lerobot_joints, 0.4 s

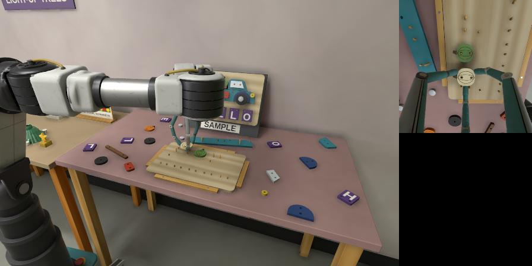R joints 97 89 -98 106 -92 84 54, 407 -455 50, -1 0 -100, -80 60 1, 46, tips 0 -28 199, 26 15 199, -25 15 199. Torso joints 299. Base. Camera -399 -701 546, 86 20 -47, 22 -97 -1
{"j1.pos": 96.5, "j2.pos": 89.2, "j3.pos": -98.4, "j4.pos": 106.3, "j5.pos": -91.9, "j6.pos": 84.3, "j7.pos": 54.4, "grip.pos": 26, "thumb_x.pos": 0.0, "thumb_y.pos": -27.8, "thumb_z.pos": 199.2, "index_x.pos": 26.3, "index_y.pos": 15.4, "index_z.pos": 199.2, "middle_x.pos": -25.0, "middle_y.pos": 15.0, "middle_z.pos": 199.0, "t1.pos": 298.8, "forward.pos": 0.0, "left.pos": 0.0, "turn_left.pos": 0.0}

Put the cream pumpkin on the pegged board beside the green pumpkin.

{"j1.pos": 94.9, "j2.pos": 89.6, "j3.pos": -99.2, "j4.pos": 105.9, "j5.pos": -92.7, "j6.pos": 81.7, "j7.pos": 53.6, "grip.pos": 18, "thumb_x.pos": 0.0, "thumb_y.pos": -21.9, "thumb_z.pos": 197.8, "index_x.pos": 17.8, "index_y.pos": 10.8, "index_z.pos": 197.2, "middle_x.pos": -16.8, "middle_y.pos": 11.1, "middle_z.pos": 196.9, "t1.pos": 298.8, "forward.pos": 0.0, "left.pos": -0.1, "turn_left.pos": 0.0}
